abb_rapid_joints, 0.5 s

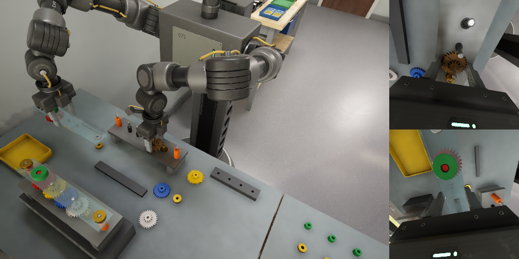R joints 122 20 -125 85 -70 31 -120, 589 -229 164, 0 0 -100, -100 -2 0, 49. L joints 112 4 -111 110 -65 15 106, 444 39 76, 0 0 -100, -100 -2 0, 58. Torso joints 680. Base. Camera 880 427 774, -60 -32 -73, -53 84 7
T_ROB_R: MoveAbsJ [121.8,20.4,-125.0,85.4,-69.7,31.1,-119.9], vmax, fine, tool0;
T_ROB_R: g_MoveTo 49.3;
T_ROB_L: MoveAbsJ [112.2,4.2,-111.1,109.7,-64.8,14.7,105.8], vmax, fine, tool0;
T_ROB_L: g_MoveTo 57.9;
Set_torso [679.5];
Set_base [0.0,0.0,0.0];

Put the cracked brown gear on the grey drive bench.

T_ROB_R: MoveAbsJ [121.8,20.3,-125.0,85.3,-69.7,31.2,-119.9], vmax, fine, tool0;
T_ROB_R: g_MoveTo 39.3;
T_ROB_L: MoveAbsJ [118.5,5.3,-108.2,109.7,-66.2,21.8,105.0], vmax, fine, tool0;
T_ROB_L: g_MoveTo 48.1;
